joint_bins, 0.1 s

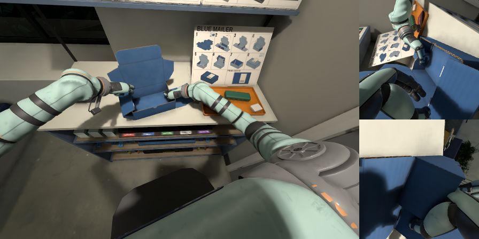R joints 29 39 -23 95 82 -43 -94, 588 -171 34, 87 9 -48, -14 99 -7, 0, tips 13 34 104, 18 44 106, 5 43 105. L joints 67 44 -56 97 80 -54 -21, 570 35 109, 51 -3 -86, -3 100 -5, 17, tips 10 -25 103, 18 -53 104, 3 -56 104. Torso joints 223. Base. Camera 136 -28 530, 46 -23 -86, -37 -93 6

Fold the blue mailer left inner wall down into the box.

128 128 128 128 128 128 128 0 128 128 128 128 128 128 128 128 128 128 128 128 128 128 128 128 80 128 129 128 128 128 128 128 127 128 128 128 128 128
